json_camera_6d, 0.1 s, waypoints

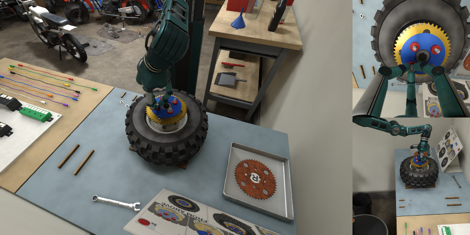R -68 -49 550, -2 64 77, 72 54 -43, 8, tips 0 -11 152, 12 7 152, -11 6 152. Base. Camera 615, 1 -64 -77
{"arm": {"position": [-0.068, -0.049, 0.550], "rotation": [0.692, -0.548, 0.471, 0.722, 0.541, -0.431], "gripper": 0.008, "thumb": [0.000, -0.011, 0.152], "index": [0.012, 0.007, 0.152], "middle": [-0.011, 0.006, 0.152]}, "base": [0.000, 0.000, 0.000]}

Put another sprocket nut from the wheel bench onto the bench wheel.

{"arm": {"position": [-0.067, -0.049, 0.549], "rotation": [0.612, -0.602, 0.512, 0.790, 0.475, -0.387], "gripper": 0.008, "thumb": [0.000, -0.012, 0.152], "index": [0.013, 0.007, 0.152], "middle": [-0.012, 0.006, 0.152]}, "base": [0.000, 0.000, 0.000]}
